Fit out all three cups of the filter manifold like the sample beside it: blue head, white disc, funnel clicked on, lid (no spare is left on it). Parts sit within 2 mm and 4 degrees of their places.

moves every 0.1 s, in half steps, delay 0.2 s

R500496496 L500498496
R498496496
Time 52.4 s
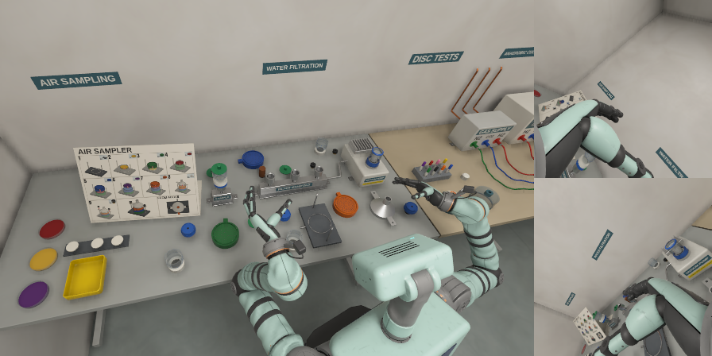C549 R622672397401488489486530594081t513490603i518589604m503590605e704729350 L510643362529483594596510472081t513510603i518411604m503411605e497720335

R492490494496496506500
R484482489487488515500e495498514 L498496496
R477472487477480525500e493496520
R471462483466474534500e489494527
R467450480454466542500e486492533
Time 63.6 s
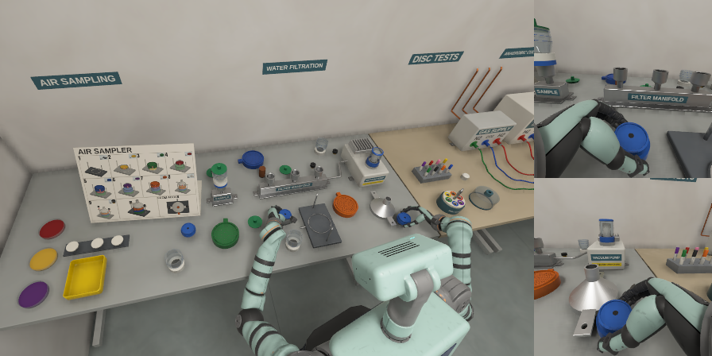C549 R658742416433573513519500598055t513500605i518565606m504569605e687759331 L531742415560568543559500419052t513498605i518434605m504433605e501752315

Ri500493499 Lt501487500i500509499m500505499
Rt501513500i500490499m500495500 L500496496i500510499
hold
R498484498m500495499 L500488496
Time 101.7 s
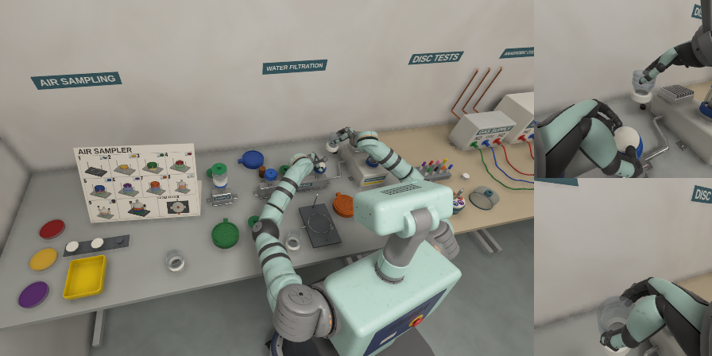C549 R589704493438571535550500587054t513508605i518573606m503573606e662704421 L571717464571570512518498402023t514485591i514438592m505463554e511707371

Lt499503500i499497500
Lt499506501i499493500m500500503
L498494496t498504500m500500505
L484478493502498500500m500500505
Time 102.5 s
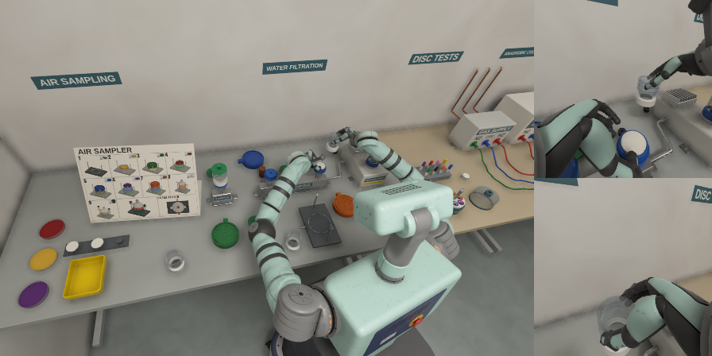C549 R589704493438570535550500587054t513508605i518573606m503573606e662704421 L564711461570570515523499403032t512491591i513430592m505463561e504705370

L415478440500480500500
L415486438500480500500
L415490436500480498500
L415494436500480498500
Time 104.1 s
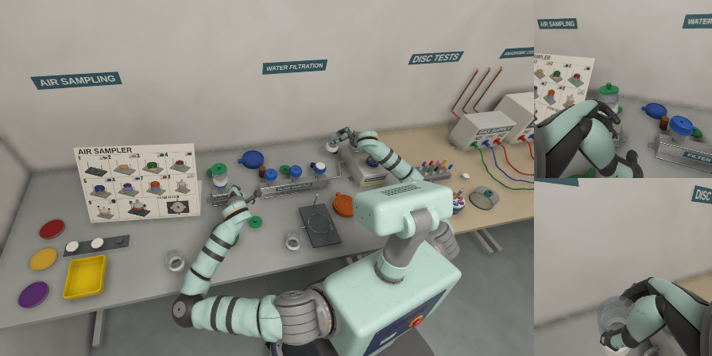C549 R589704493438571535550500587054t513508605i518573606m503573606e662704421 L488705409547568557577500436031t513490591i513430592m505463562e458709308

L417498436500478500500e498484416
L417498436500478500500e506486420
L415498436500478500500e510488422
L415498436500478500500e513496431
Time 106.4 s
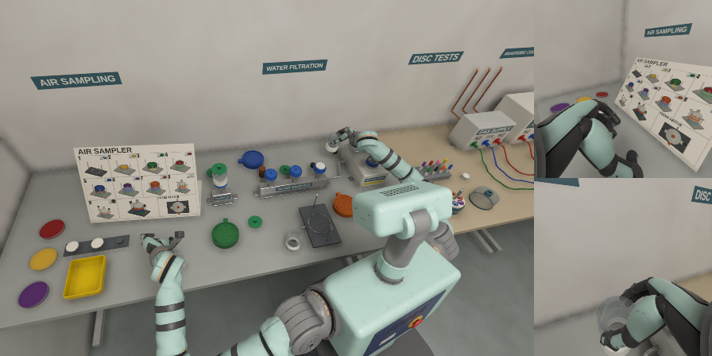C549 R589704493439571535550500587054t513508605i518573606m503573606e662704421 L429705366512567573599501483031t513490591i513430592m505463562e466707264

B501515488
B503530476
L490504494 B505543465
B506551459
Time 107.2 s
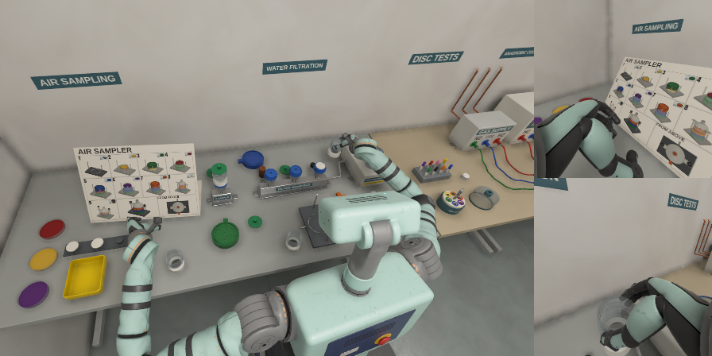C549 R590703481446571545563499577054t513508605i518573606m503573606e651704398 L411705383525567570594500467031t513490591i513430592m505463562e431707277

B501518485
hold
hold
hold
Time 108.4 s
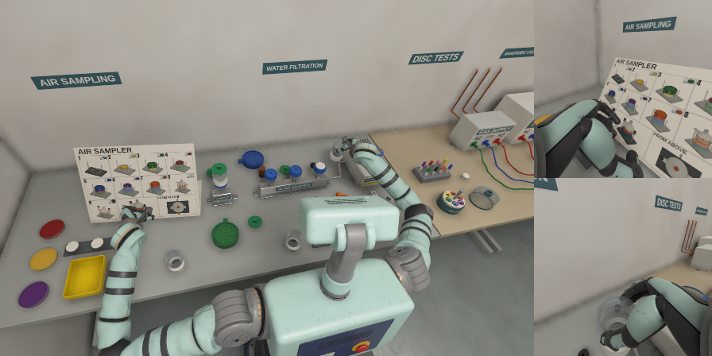C549 R591704478448571548567500574054t513508605i518573606m503573606e647704392 L408705389528567569592500462031t513490591i513430592m505463562e421707282

R498480456500484500500t503538489i499475496m501485498
R501474440500478500500t503542486i499472494m501484497
R501470432500474500500t503543485i499470494m500483497
R499470434500474500500m500482497
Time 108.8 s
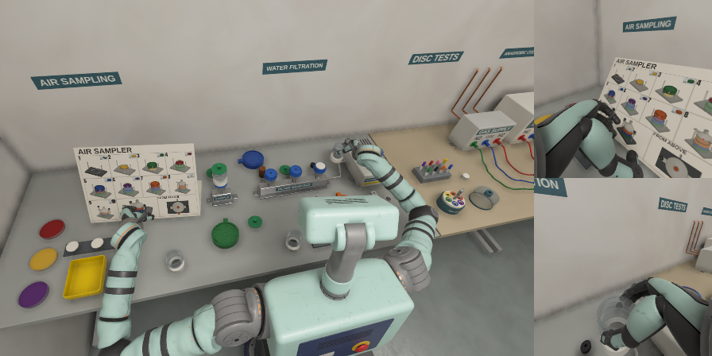C549 R590701470443571542559500580052t513509605i517573606m504573606e653702388 L408705389528567569592500462031t513490591i513430592m505463562e421707282

R499474442500476500500
R498478454498482500500
R500482466498488500500
R501490482500492500500
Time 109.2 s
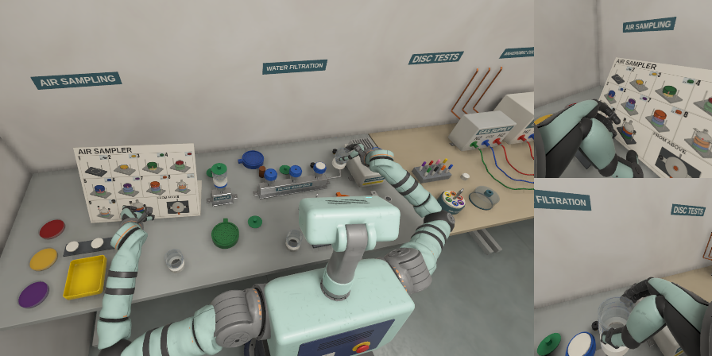C549 R590695457437571532545500589051t513509605i517573605m503573606e660698382 L408705389528567569592500462031t513490591i513430592m505463562e421707282

hold
hold
hold
hold
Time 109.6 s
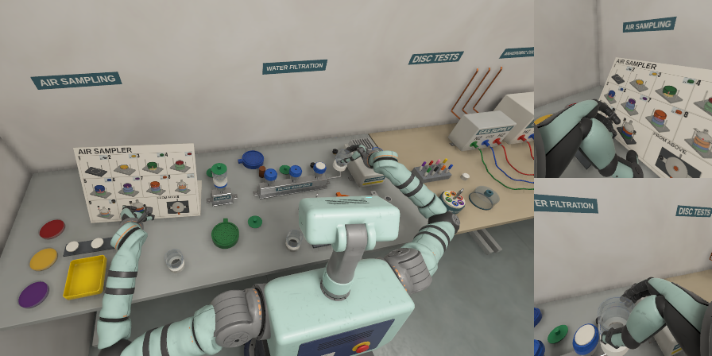C549 R590695455436571530542500591051t513509605i517573605m503573606e662698381 L408705390528567569592500462031t513490591i513430592m505463562e421707282

R502496496
hold
hold
R502498498
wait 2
R480500507498500498500
R457502516498500496500
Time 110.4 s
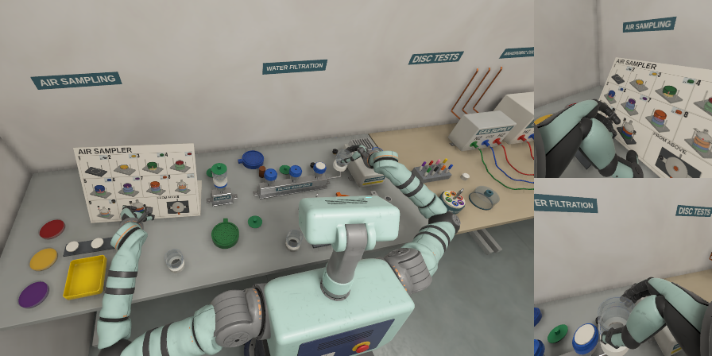C549 R590695455436571530542500591051t513509605i517573605m503573606e662698380 L408705389528567569592500462031t513490591i513430592m505463562e421707282

R443502523498500494500
R439504525498500492500
R445506519498500494500
R457510514500500496500
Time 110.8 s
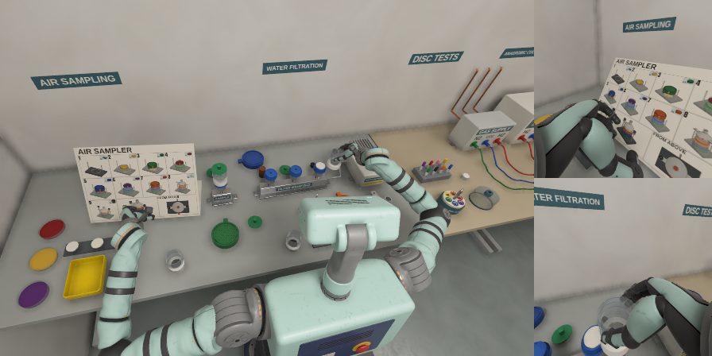C549 R580696459439574529542500591051t513509605i517573605m503573606e651698390 L408705390528567569592500462031t513490591i513430592m505463562e421707282

R474512509500500498500
R490514504
R498514500
R500514498
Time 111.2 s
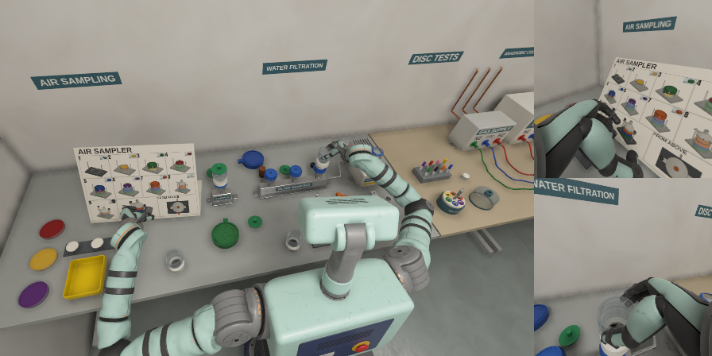C549 R571699463441576528542499591051t513509605i517573605m503573606e645700394 L408705389528567569592500462031t513490591i513430592m505463562e421707282

R502514498t502543485
R502516498
R502520498
R502522498
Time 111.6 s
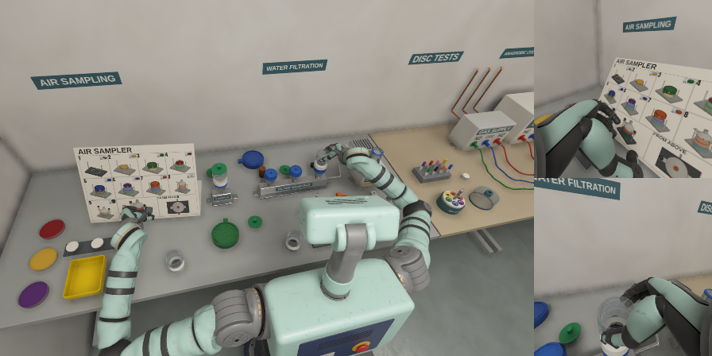C549 R571703463441576528542499591051t513509605i517573605m503573606e645702394 L408705389528567569592500462031t513490591i513430592m505463562e421707282

R502524498
R500528498
R500532502t502543485i499470494m500483496
R500532502
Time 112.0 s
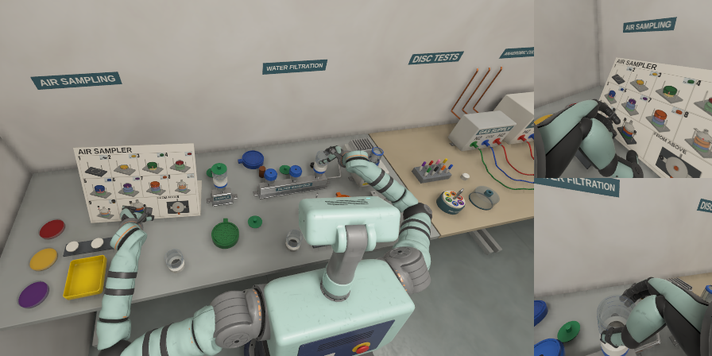C549 R571705462441575529542498591051t515510605i518573605m504573606e646704392 L408705389528567569592500462031t513490591i513430592m505463562e421707282

hold
hold
R498514504
R498500504
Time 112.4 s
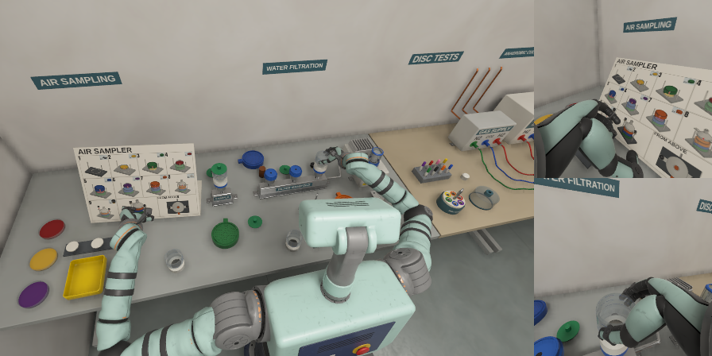C549 R572706462441575530542497591051t519510604i519574605m505573605e646705392 L408705389528567569592500462031t513490591i513430592m505463562e421707282

R498492502
R498486500
R500486498
Rt502542485
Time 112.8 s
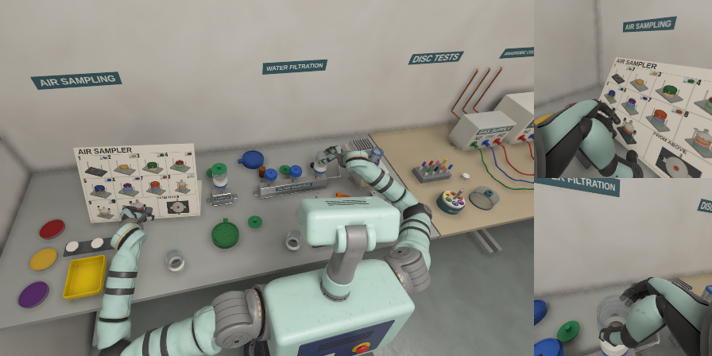C549 R571705463441576528542499591051t516510605i517574605m503573605e645703393 L408705390528567569592500462031t513490591i513430592m505463562e421707282

hold
hold
hold
Re500494502
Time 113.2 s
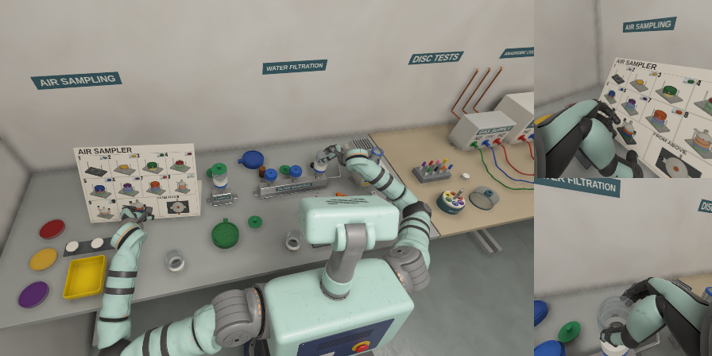C549 R571704463441576528542499591051t515510605i517574605m503573605e645702393 L408705389528567569592500462031t513490591i513430592m505463562e421707282

R500496498e514466501
Re524438501
Re524430499
Re518434499
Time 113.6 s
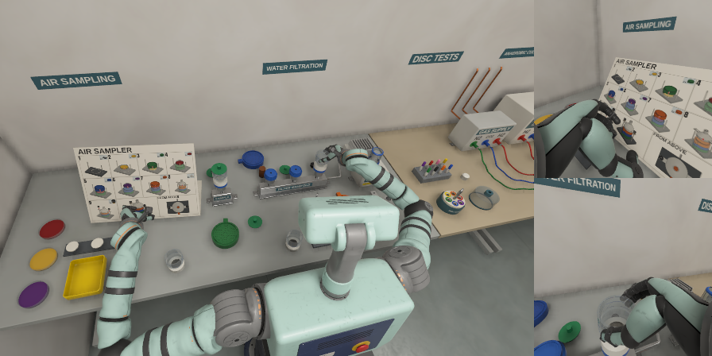C549 R571704463441576528542499591051t515510605i517574605m503573605e648695394 L408705390528567569592500462031t513490591i513430592m505463562e421707282

Rt504542485e514438497
hold
Re500486500
hold
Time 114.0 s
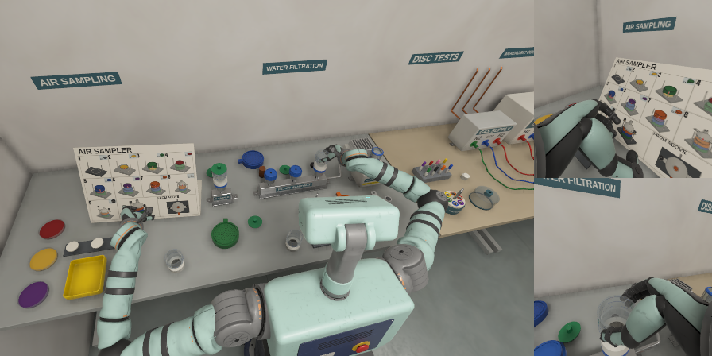C549 R571704463441576528542499591051t516510605i517574605m503573605e652683393 L408705389528567569592500462031t513490591i513430592m505463562e421707282

hold
R502498496t502541486i500471495m501484497 L498498496500498500500
R502504498t501521496i500486499m500492499 L485510487500492500500
R500508498t500499500i499500500m500500501 L467522476500484500500
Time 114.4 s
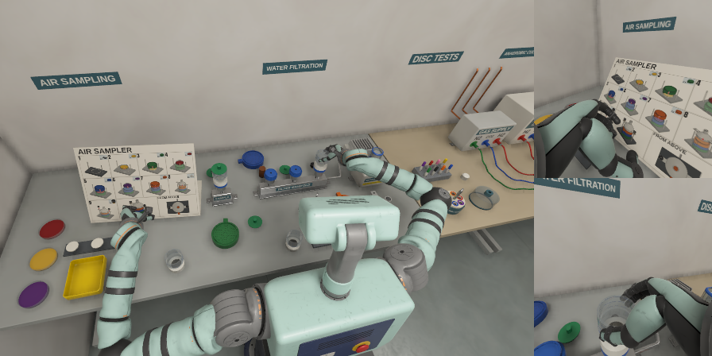C549 R571704463441576528542499591051t517510605i517574605m503573605e652682393 L408705389528567569593500462031t513490591i513430592m505463562e421707282

Ri500501500m500501500 L451532468500476500500
Rt500499500i500502500m500502500 L442540463500470500500
Rt500499500i500502500m500502500 L436546461500468500500
Rt500498500i500503500m500503500 L436546461500466500500
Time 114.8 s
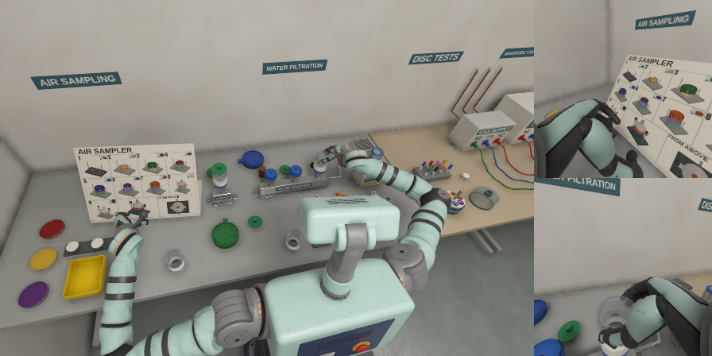C549 R571705463441576528542499591056t516507605i517575605m503574605e652683393 L399711384518567572597500476031t513490591i513430592m505463562e425713278

R502498498t499490499i500508500m500508500 L436546461500466502500
R504494496t498488500i500509500m501511500 L436544461500466502500
R516468491t497491500i500507500m501508500 L436544461498466500500
R529442483500498500500t497506500i500496500m501496500 L436544461498468500500
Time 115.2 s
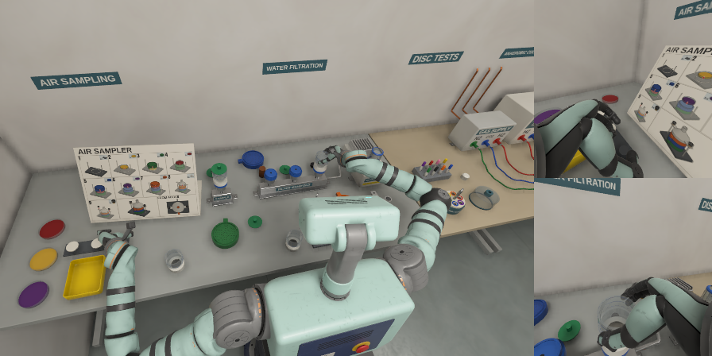C549 R571705463441576528542499591067t516501604i517582605m503580605e652683393 L383722376500567575600500501031t513490591i513430592m505463562e429720276

R522432467500488500500t498512500i500488500m500489500 L442540463500470502500
R502436454500478502500t499512500m500489500 L449536468500472502500
R465464446500472504500t500510500i501490500m500489500 L459528474500478500500
R433496443500470502500t500511500i501489500m500488500 L471520483500484500500
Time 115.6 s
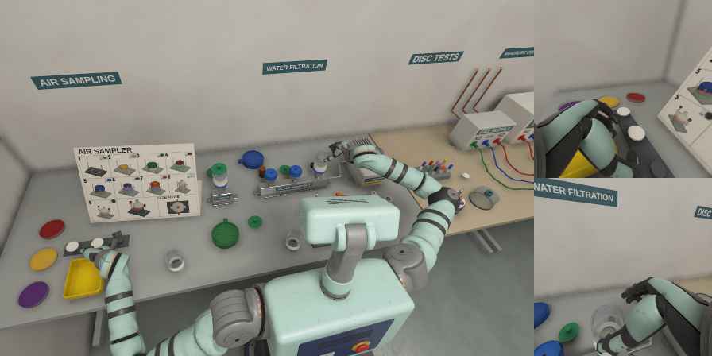C549 R575693457439576524536499593061t513504605i517577606m503577606e657675388 L369732368482567572597500524031t513490591i513430592m505463562e432726278

R419518444498468502500t500510500i500488500m500488500 L484508491
R416530446498468504500t500503500i500490500m500494500 L494500498
R418536446500468504500t500503500i500495500m500495500 L500496498500498500500
R422538448500468504500m500498500
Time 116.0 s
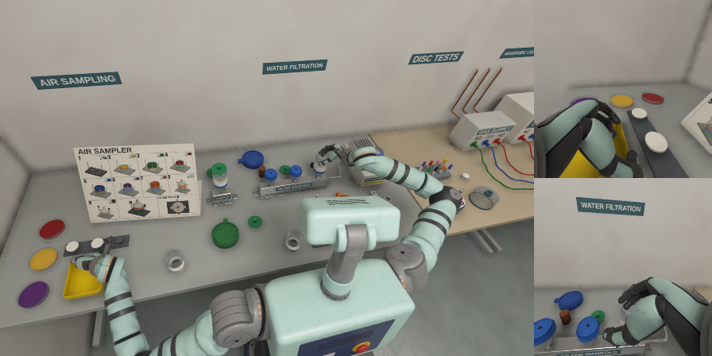C549 R559694445434575509514500599036t513516605i518564606m503564606e653679392 L363736365476567570594500533031t513490591i513430592m505463562e433727280

R422542450498468504500t500507499i500497499m500497499
R424548452498468504500t500501500i500499500
R426554454500468504500m500499500
R428558456500468504500t500498500i500501500
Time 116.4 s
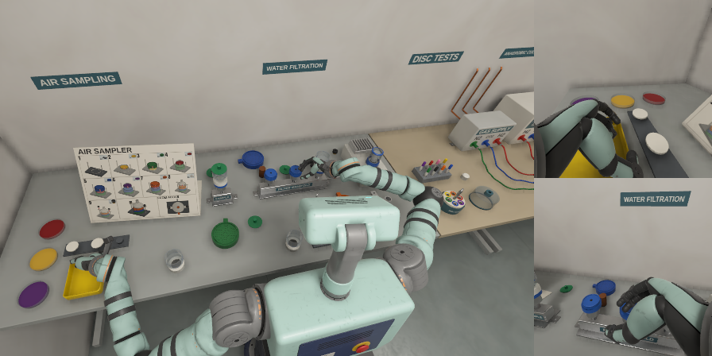C549 R541703433432573492489501599029t513519604i518560605m504561605e644689398 L363736365475567570594500534031t513490591i513430592m505463562e433727280

R434562457500468504500
R438568459500468504500
R446572465500470502500
R457572472500472502500
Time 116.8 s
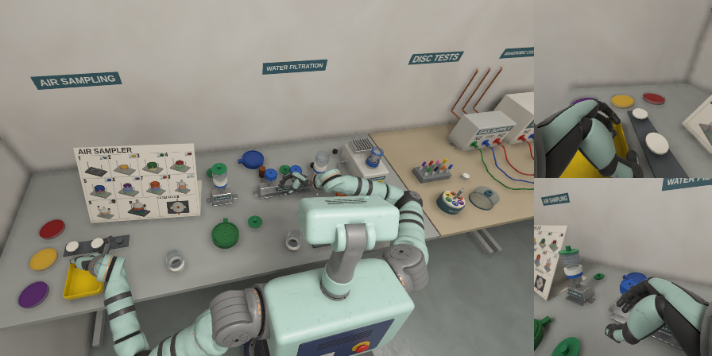C549 R525717423434571475465501594030t513518604i518560605m504560605e633701400 L363736365475567570594500534031t513490591i513430592m505463562e433727280

R473562483500478504500
R488544491500486502500
R498522496500492500500
hold
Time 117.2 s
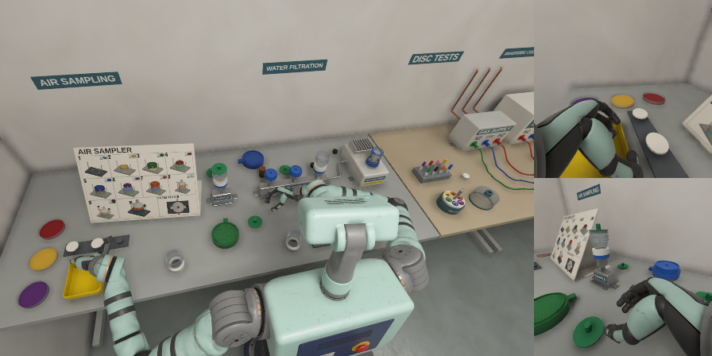C549 R516733418439570463448500585030t513518604i518560605m504560605e628709399 L363736365475567570594500534031t513490591i513430592m505463562e433727280

R502498498
hold
hold
R502496498t500497501i499504501m500497498
Rt500489502i498513502m500486489
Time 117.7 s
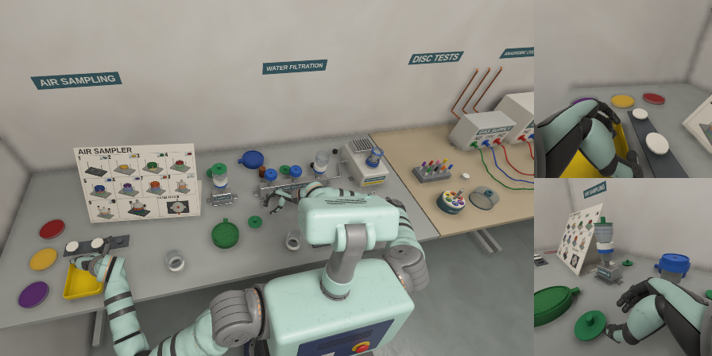C549 R516735417440570461446500584030t513518604i518560605m504560605e628709399 L363736365475567570594500534031t513490591i513430592m505463562e433727280

Rt500479500i496523500m501479475
Rt500477498i496523498m502481463
Rt501482497i497514497
Rt500489498i498507498
Ri499503499m500499494
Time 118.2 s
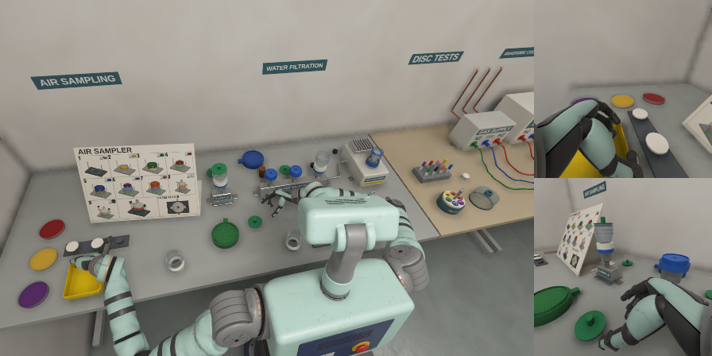C549 R516735417440570461446500584052t512497605i514584605m505537574e628709399 L363736365475567570594500534031t513490591i513430592m505463562e433727280

Rm500500496
hold
hold
hold
hold
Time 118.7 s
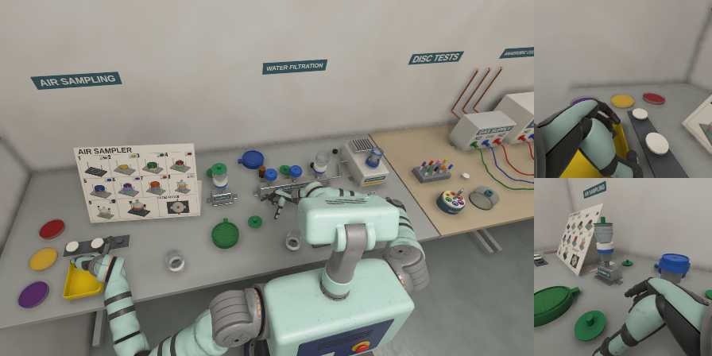C549 R516735417440570461446500584061t512489603i513589604m505537562e628709399 L363736365475567570594500534031t513490591i513430592m505463562e433727280

hold
R486510489500500502500t500505501i500495501 L497506520500500502500
R469522478t500511501i500489501 L490518540
R463526476t500514501i500489501 L486524545e488502543
R463526476t500513500i500488500 L486524541
R469522478t500512500i500487500 L490518536
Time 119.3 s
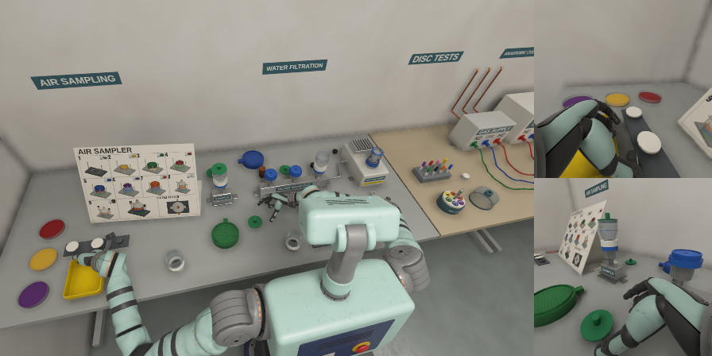C549 R510739414440570461446500584047t513499604i513579605m505537562e623714399 L361741372475567570594500534031t513490591i513430592m505463562e431728287

R477518481t500506500i500494500 L493512528t500498500i500502500
R485512485t500506500i500495500 L495508520t501495500i501505500
R490506490t500504500i500495500 L497504514
R496502494 L502500506t501495500i501505500
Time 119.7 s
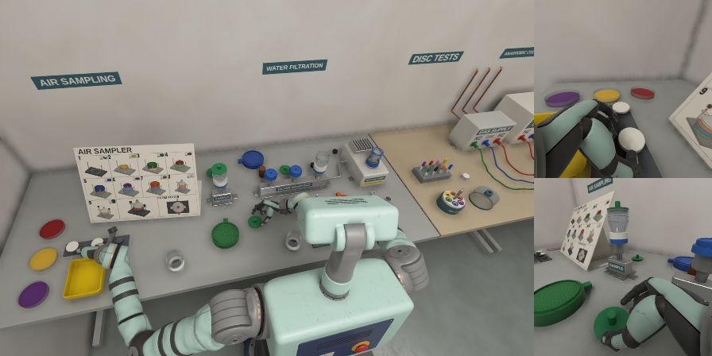C549 R504744410440570461446500584031t513509604i513569605m505537562e617719397 L358745379475567570594500534029t513489591i513432592m505463562e431729294

Rt500503500i500495500 L502498500i500505500
Rt500504500i500495500 Lt500497500i500505500
Rt500504500i500495500 Lt500499500i500503500
Rt500504500i500495500 Lt500500499i501502499
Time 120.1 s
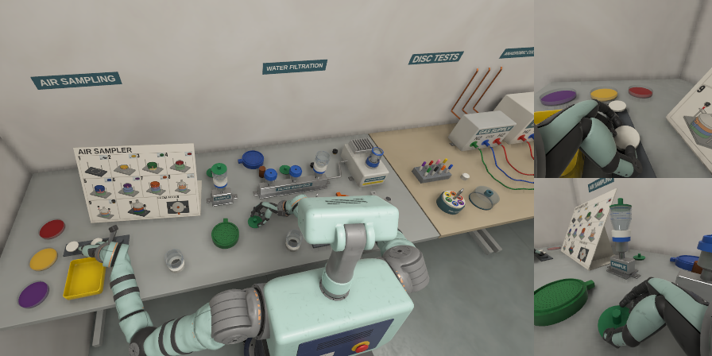C549 R503744410440570461446500584024t512513604i513563605m505537562e616720397 L358745380475567570594500533023t514485591i513437592m505463562e431729295

Rt500504500i500495500 Lt500499499i501503498m500500497
Rt500504500i500495500 Li500502499
Rt500504500i500495500 Lt500497499i500503499
Rt500504500i500495500 Lm500500498
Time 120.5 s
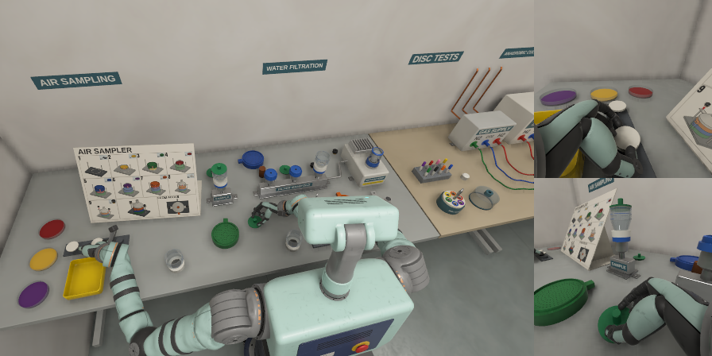C549 R503744410440570461446500584017t513518604i513557605m505537562e616720397 L358745380475567570594500534023t514485591i514438591m505463560e431729295

Rt500504500i500495500 Lt500498499m500500498
Rt500505500i500495500
Rt500505500i501495500
Rt500505500i501495500
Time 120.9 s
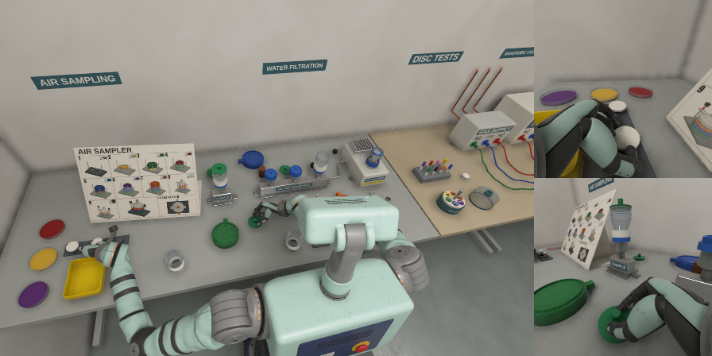C549 R503744410440570461446500584009t513522605i513551606m505537562e616720397 L358745380475567570594500534023t514485591i514437592m505463558e431729295

Rt500505500i501494500
Rt500503499i500496499
Rt500508497i501492496m500500498
Rt501513495i502487494m500500497
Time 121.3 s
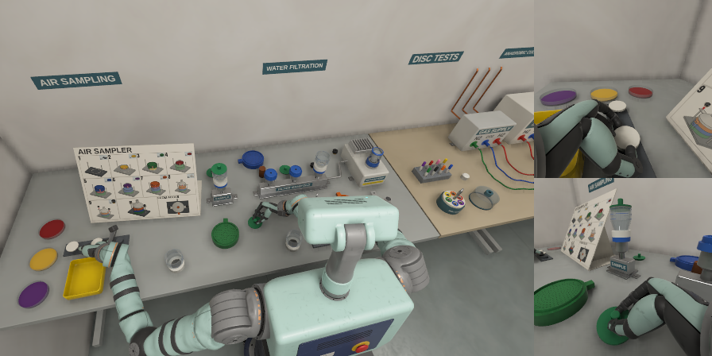C549 R503744410440570461446500584005t513525605i513548606m505537562e616720397 L358745380475567570594500534023t514485591i514437592m505463557e431729295

Rt501512496i502489495
Rt501507498i501494498m500500497
Rt501505499i501495499
Rm500500497
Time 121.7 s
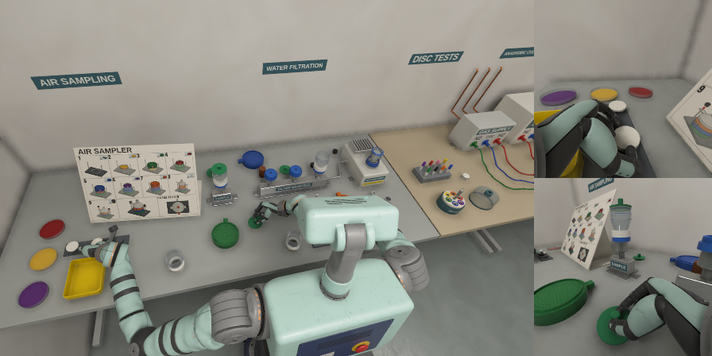C549 R503744410440570461446500584004t513526604i513547605m505537559e616720397 L358745380475567570594500534023t514485591i514437592m505463557e431729295

hold
R502494498i501494498m500500497 L502492498
R502476498500504500500 L504474498500502500500
R506452500500506500500e501478512 L512452499500506500500
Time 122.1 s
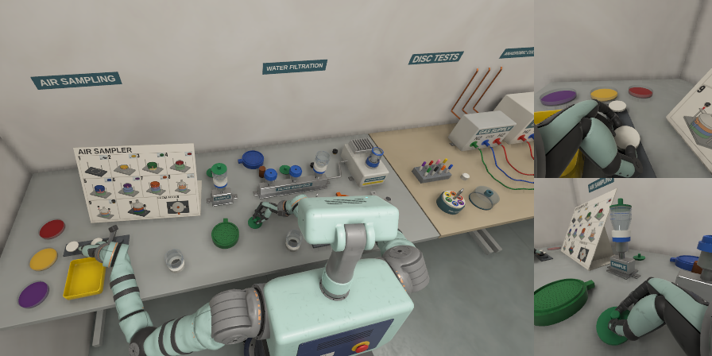C549 R503744410440570461446500584005t513525604i514548606m505537556e616720397 L358745380475567570594500534023t514485591i514437592m505463557e431729295

R522434507500514500500e513470515 L532434502500514500500
R539424514500522500500 L554424507500520500500
R559430523500524500500t501507499 L572426511500524500500e487476477
R575438532500524500500t501508498i501493497m500501499 L579430514500526500500e489476477
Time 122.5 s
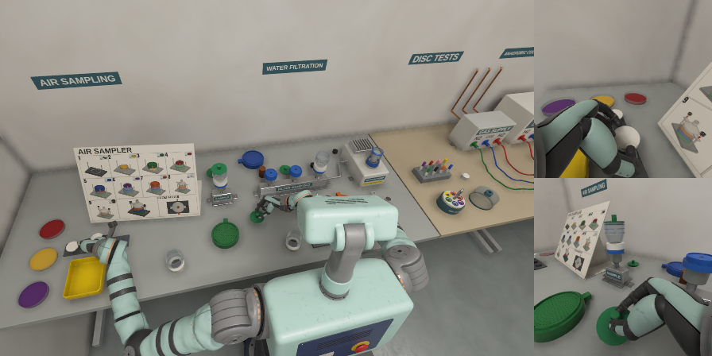C549 R507731412436570468455500589005t513525604i514548606m505537555e620715399 L364733381482567572597500525023t514485591i514437592m505463557e428726291

R580446536500526500500t501509498i501492497 L583438514500526500500t499498499i501504499e491480486
R580450536500526500500t501511497i501490496m500501498 L587442516500524500500t499497499i501505499m500500499e490482492
R582452536500526500500t502512496i502489496 L589446518500524498500
R582454536500524500500t502513496i502488495 L589446518500526498500m500500498
